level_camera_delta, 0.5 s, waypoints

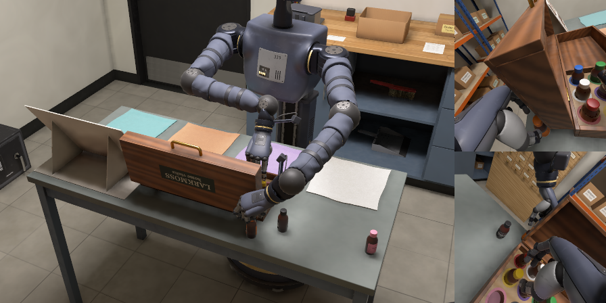R 105 957 1301, 0 100 0, -29 0 -96, 30, tips 15 24 125, 24 70 126, 6 70 126, -10 40 66, -22 39 59. L 62 988 1129, 1 95 30, 100 0 -1, 36, tips 15 -21 124, 23 -72 125, 7 -73 126, -10 -40 66, -21 -39 60. Base. Camera 1885, -1 56 83, 100 1 0

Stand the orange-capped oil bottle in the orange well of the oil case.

R442453549501514500501t500500500i500500500m500500500r500500500l500500500 L499515505500500500501t500501500i500500500m500500500r500500500l500500499
